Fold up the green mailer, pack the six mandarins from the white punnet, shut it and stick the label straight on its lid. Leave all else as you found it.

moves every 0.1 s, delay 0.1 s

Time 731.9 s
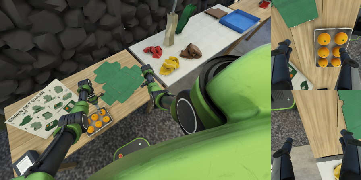C560 R529729379500600500452500588126t500425646i512574647m488574647e534643315 L419722339500600500548500412126t500575645i512426647m488426647e429630278 E471560

R500499499 L500499498
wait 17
R499499498501498500500t500501500i500499500m500499500 L500497501501498500500t500499500i500501500m500501500
R493501498505489502500t500509500i500491500m500491500 L503490513504490503500t500491500i500509500m500509500
R487503497510479504500t500512500i500488500m500488500 L505481528507480506500t500488500i500512500m500512500
R482499493511472504500t500511500i500489500m500489500 L508470537507473506500t500489500i500511500m500511500
R480492489510468503500t500510499i500490499m500490499 L509461539505470503500t500496500i500501500m500501500
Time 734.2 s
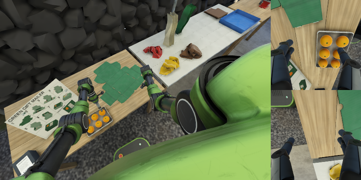C560 R527730379497600505443495582116t500433646i512566647m488566647e534645310 L420720343496600503557505418116t500568646i512434647m488434647e430630277 E471560

R478483486508467502500t500511500i500489500m500489500 L509455539504470500500t500486502i500511502m500511502
R476478483506466500500t500511500i500489500m500489500 L509453538503470498500t500497500i500501500m500501500
R475473481505466499500t500512500i500488500m500488500 L510452537503471497500t500487501i500511501m500511501
R474470479503466498500t500511497i500489496m500489496 L512452536502471498500t500503499i500498499m500498499
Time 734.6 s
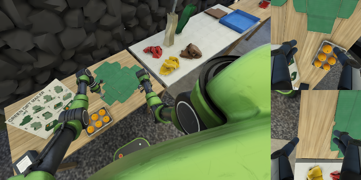C560 R518724375490599513413485546087t500447646i512551647m488551647e534652292 L423703360492599506585510449097t500557647i512442648m488442648e430624284 E471560

R474467477502466497500t500511493i500489492m500489492 L513451536502472498500t500494500i500504500m500504500
R473466476501466496500t500512487i500487486m500487486 L513450535502472498500t500506499i500497499m500497499
R473466475501466495500t500511487i500490489m500490489 L513450534503472497500t500504499
R472465475502467495500t500507498i500496499m500496499 L513450533503472497500
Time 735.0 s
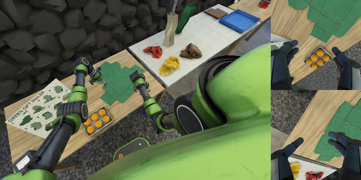C560 R509713367489599511401488506056t500462637i512535637m488535637e535654282 L428686374492600506598508482094t500555646i512444647m488444647e431618289 E471560

R472464475502467495500t500501497i500499497m500499497 L512449533504473496500
R472464476502466495500t500503499i500498499m500498499 L511452530504475496500
R473464475502466495500t500513493i500490495m500490495 L508466520503483496500
R473464475502466496500t500501499i500501500m500501500
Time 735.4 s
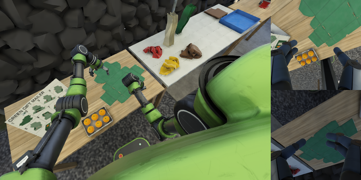C560 R499700359491599509407495464047t500467632i512531633m488531633e537655276 L432668386495600508599504515099t500559646i512442647m488442647e432612294 E471560

R473464474502467496500t500507497i500495498m500495498
R472463475502466495500t500495500i500503499m500503499
R472463474503467494500t500496499
R472463474504467494500i500503499m500503499
